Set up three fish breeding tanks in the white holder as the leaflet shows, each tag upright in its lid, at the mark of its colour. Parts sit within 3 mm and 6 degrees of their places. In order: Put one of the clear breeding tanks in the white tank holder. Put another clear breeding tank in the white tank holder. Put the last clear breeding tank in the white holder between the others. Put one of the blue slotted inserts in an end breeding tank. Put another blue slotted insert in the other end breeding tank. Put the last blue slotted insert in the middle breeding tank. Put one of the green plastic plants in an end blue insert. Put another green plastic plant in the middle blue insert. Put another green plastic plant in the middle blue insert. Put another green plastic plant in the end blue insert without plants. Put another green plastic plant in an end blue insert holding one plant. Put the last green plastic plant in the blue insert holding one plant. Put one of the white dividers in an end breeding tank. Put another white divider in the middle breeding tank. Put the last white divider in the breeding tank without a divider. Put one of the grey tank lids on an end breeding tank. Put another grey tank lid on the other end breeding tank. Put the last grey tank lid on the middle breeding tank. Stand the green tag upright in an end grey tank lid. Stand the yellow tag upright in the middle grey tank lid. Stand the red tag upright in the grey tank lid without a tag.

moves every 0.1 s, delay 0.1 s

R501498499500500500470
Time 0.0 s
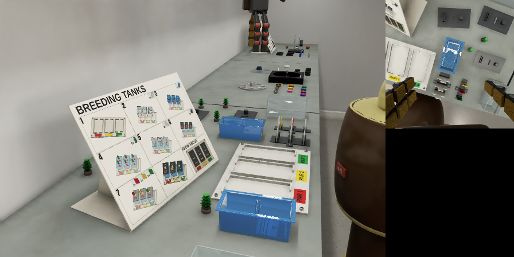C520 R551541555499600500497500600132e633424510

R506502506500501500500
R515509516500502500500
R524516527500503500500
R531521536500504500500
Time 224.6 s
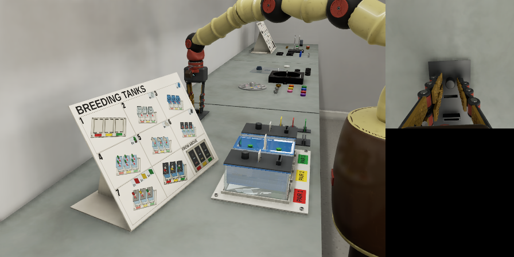C520 R502612623500600501594500467023e569506550

hold
hold
hold
hold
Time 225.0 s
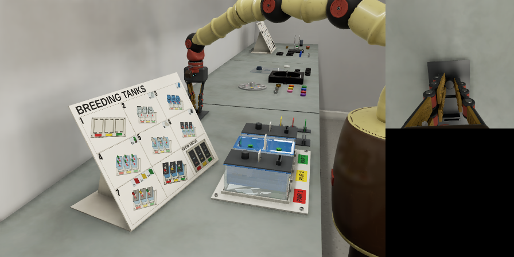C520 R502612623500600501594500467017e569506550

hold
hold
hold
R503485492500498501500
R505472484500495501500
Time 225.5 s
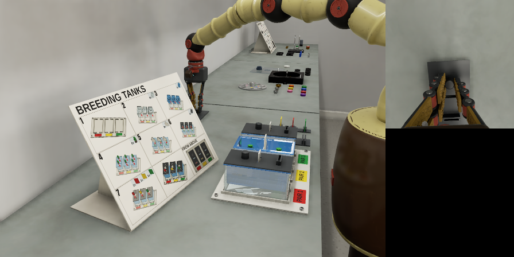C520 R502611622500600500595500468017e570503549

R508464470500491500500
R511467458500489500500
R513471449500487500500
R515475444499484500500
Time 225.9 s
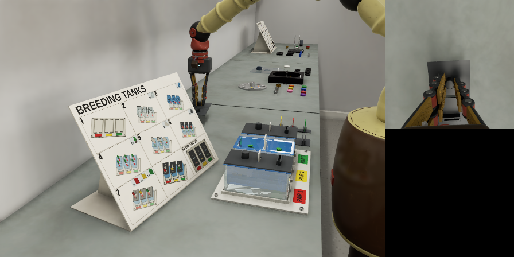C520 R507597606498600502599502483017e575480538

R516480441499482499500
R516481440499481499500
R516482439499480500500
R516482439499478500500
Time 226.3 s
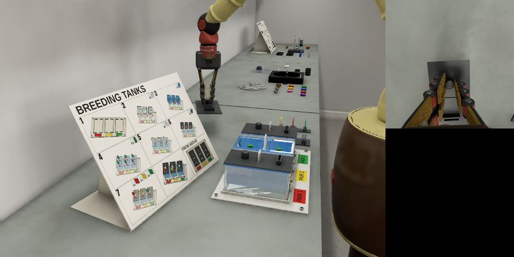C520 R514590581498600502599502511017e582461523

R516483439499477500500
R515483439499477500500
R515483439499477500500
R515483440499477500500
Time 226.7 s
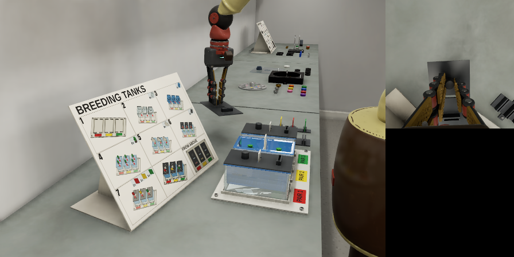C520 R521583556496600502590503544017e591448507

R516483439498477500500
R516482439498477500500
R516483440499478500500
R516483440499479500500
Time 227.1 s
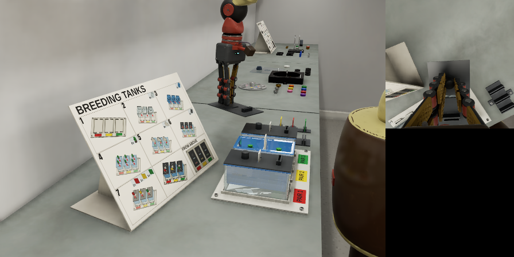C520 R529576530495600501570503571017e602438493

R516484440498480500500
R516486440498481500500
R516492440498482500500
R515499442498484499500
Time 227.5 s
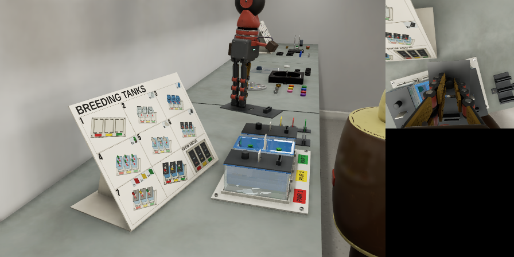C520 R536571504494600499547503588017e614432481

R513510452498487499500
R510520464498490500500
R506524479498493500500
R503522491498495500500
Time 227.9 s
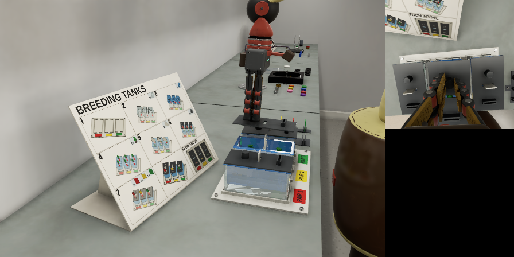C520 R541579488495600498533504594017e614433477

R501513497499497500500
hold
R502498500
hold
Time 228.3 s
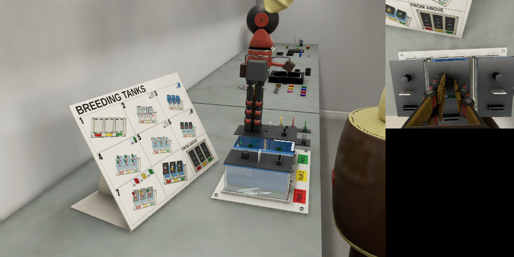C520 R541583487495600497531505595017e611434477

hold
hold
R501499501
R501499502
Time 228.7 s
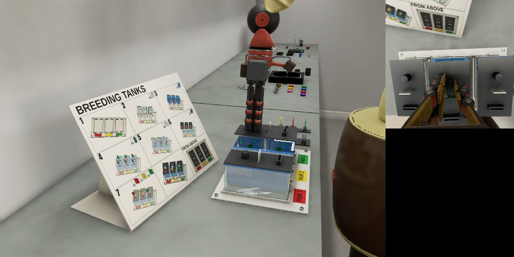C520 R541583487495600497531505595017e611434477

R501499503
R501499502
hold
hold
hold
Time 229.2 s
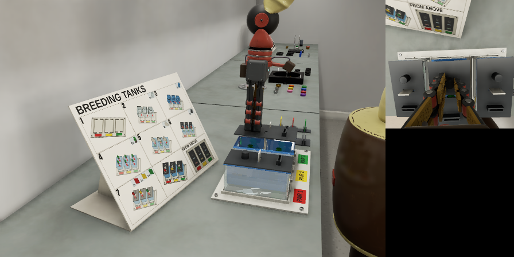C520 R541583487495600497531505595017e611435477

R501499500
R500500500
R500502500
R501503501500500501500
R502504501
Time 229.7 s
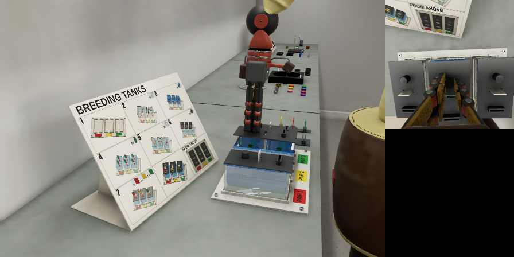C520 R540584487495600497531505595017e610435477

R502504501
R501504500
R500504500
R500504500
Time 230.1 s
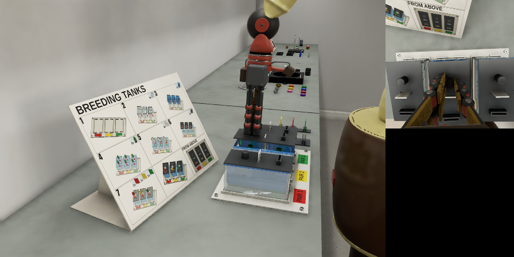C520 R540586487495600497531505595017e609436478

R501504500
R501504500
R501504500
R502502500
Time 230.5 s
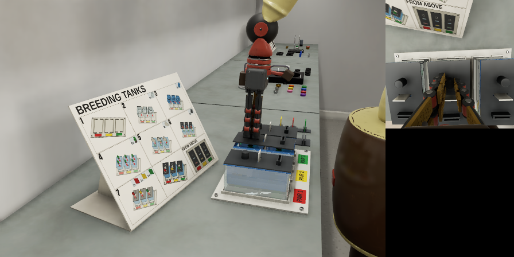C520 R540589487495600497531505595017e606437478

R503499500
R503499500499500499500
R502500501499500497500
R501501502
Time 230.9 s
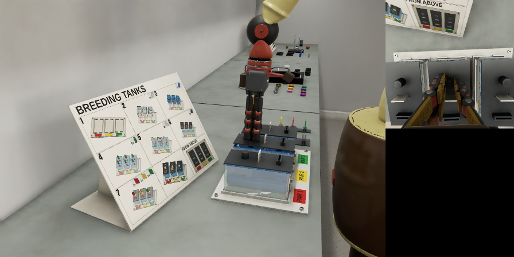C520 R540590487496600496531505595017e605438478

R500500502
R501499501502500499500
R501500500504500499500
R501501500504500499500
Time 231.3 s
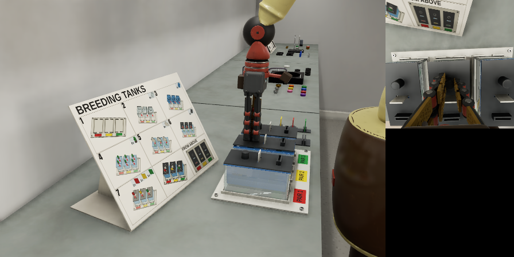C520 R540591487498600498531503595017e603438478

R501501500
R501500500501500500500
hold
R502499501
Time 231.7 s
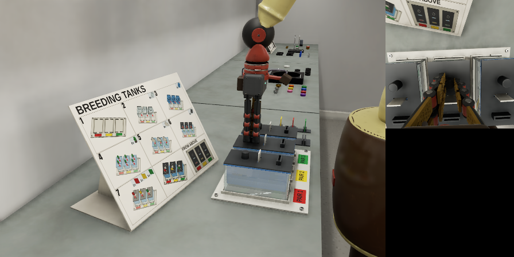C520 R540591487499600501531499595017e603438477

hold
R502499501500500500515
hold
hold
hold
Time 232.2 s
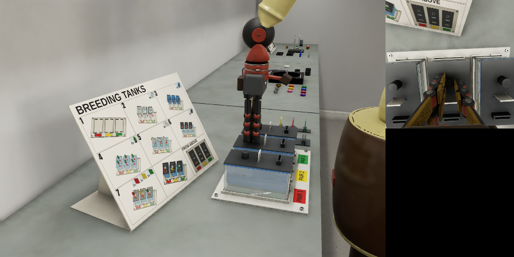C520 R540591487499600501531499595017e603438477

hold
hold
hold
hold
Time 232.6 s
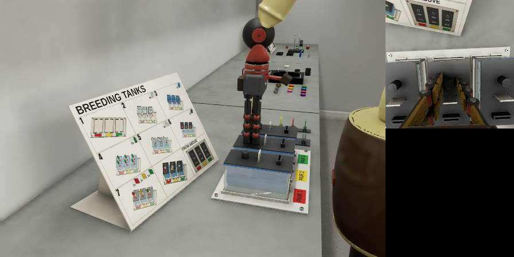C520 R540591487499600501531499595032e603438477

hold
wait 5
R502483500
R503468502500499500500
R508464509500495500500
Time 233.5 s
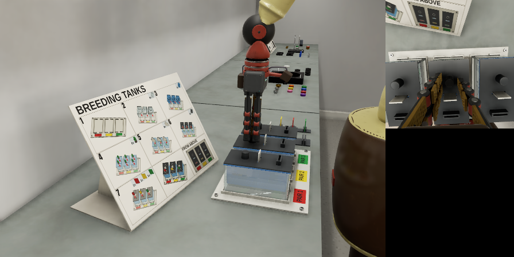C520 R540585487499600501531499595032e608435477

R516470518500491500500
R526480532500486500500
R535489543500481499500
R541497549500476499500
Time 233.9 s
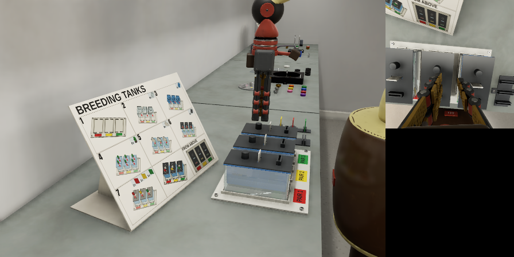C520 R550576500499600501511500599032e620431478

R542502551500472499500
R543506551500470499500
R543507550501468499500
R544508550501467500500
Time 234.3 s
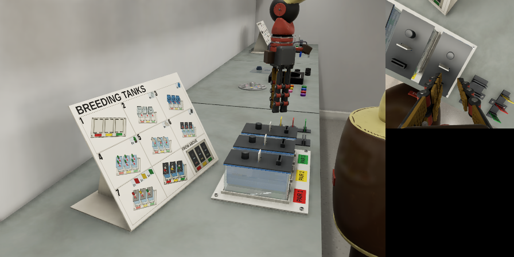C520 R567578522499600499467501594032e625431484

R544508550501467500500
R543509551502467499500
R542509551502468499500
R542511550502470499500
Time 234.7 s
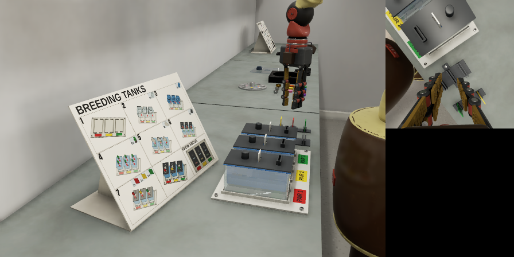C520 R584583544498600498427500568032e626433493

R542515548502472499500
R539520544502476499500
R533524538501481499500
R523525525501487499500
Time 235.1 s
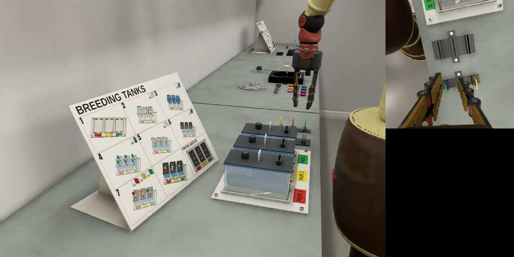C520 R600591564499600498408499539032e626438508

R513523513502491499500
R506514503
hold
hold
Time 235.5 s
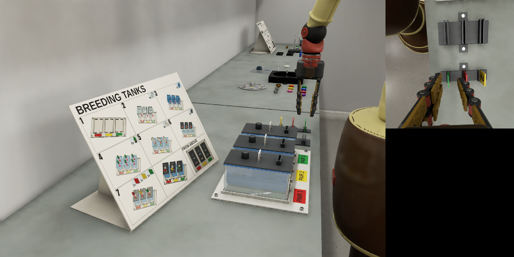C520 R603598568499600499405500531032e625442514

hold
hold
hold
R500499499
